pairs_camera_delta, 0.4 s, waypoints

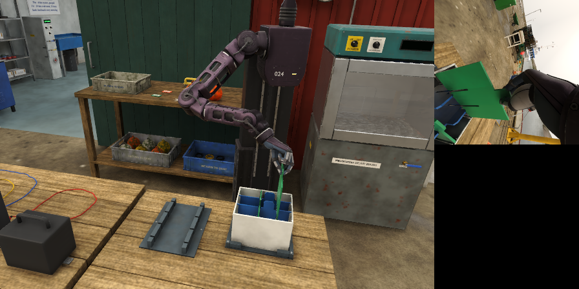R 217 90 970, 1 100 -8, 99 -2 -14, 0, tips 12 36 104, 20 46 105, 5 46 105, -8 33 51, -17 32 46. Base. Camera 1570, 4 -90 -43

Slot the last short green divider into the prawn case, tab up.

position x=-1 y=+7 z=+3 thumb thumb_x=+7 thumb_y=+37 thumb_z=-25 index index_x=-4 index_y=-20 index_z=-11 middle middle_x=-2 middle_y=-19 middle_z=-12 ring ring_x=+0 ring_y=+0 ring_z=+0 little little_x=+1 little_y=+0 little_z=+0 | base forward=+0 left=+0 turn_left=+0.0
